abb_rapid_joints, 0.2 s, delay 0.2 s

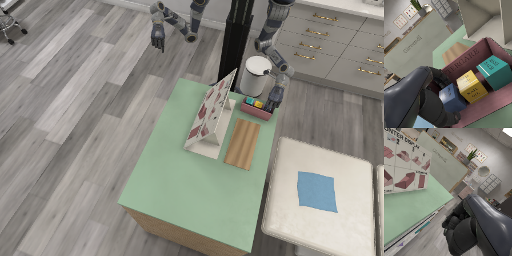R joints 93 17 -32 119 73 -99 -45, 364 -356 217, 39 16 -91, 84 35 42, 0, tips 21 44 81, 18 48 125, 6 43 74, -10 41 66, -23 39 60. L joints 7 -11 28 107 47 -56 -52, 426 316 35, 33 -5 -94, -93 12 -34, 58, tips 15 -10 124, 24 -83 125, 7 -83 125, -10 -41 66, -21 -40 59. Torso joints 647. Base. Camera 1375 147 1209, -49 -15 -86, -32 95 2
T_ROB_R: MoveAbsJ [92.7,17.4,-32.3,119.5,72.7,-99.2,-45.1], vmax, fine, tool0;
T_ROB_R: g_MoveTo 0.0;
T_ROB_R: Set_thumb [21.3,43.8,80.6];
T_ROB_R: Set_index [17.7,47.6,124.5];
T_ROB_R: Set_middle [5.9,43.3,74.5];
T_ROB_R: Set_ring [-10.0,40.6,65.9];
T_ROB_R: Set_little [-22.5,38.5,60.1];
T_ROB_L: MoveAbsJ [7.4,-11.2,27.6,106.9,47.2,-56.3,-52.3], vmax, fine, tool0;
T_ROB_L: g_MoveTo 57.6;
T_ROB_L: Set_thumb [15.0,-10.1,124.3];
T_ROB_L: Set_index [24.1,-82.5,125.2];
T_ROB_L: Set_middle [6.7,-82.8,125.3];
T_ROB_L: Set_ring [-9.6,-40.6,65.6];
T_ROB_L: Set_little [-21.1,-39.7,58.9];
Set_torso [646.8];
Set_base [0.0,0.0,0.0];

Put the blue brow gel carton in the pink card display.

T_ROB_R: Set_thumb [22.0,44.4,80.7];
T_ROB_R: Set_index [17.3,48.3,124.3];
T_ROB_R: Set_middle [5.9,43.3,74.4];
T_ROB_R: Set_ring [-10.0,40.6,65.8];
T_ROB_R: Set_little [-22.3,38.5,60.4];
T_ROB_L: MoveAbsJ [8.8,-5.3,30.2,116.9,42.3,-68.9,-43.9], vmax, fine, tool0;
T_ROB_L: g_MoveTo 64.5;
T_ROB_L: Set_thumb [15.0,-6.3,124.3];
T_ROB_L: Set_index [24.1,-87.4,125.2];
T_ROB_L: Set_middle [6.8,-87.7,125.3];
T_ROB_L: Set_ring [-9.6,-40.0,65.8];
T_ROB_L: Set_little [-21.0,-39.2,59.4];
Set_base [0.1,0.1,0.0];
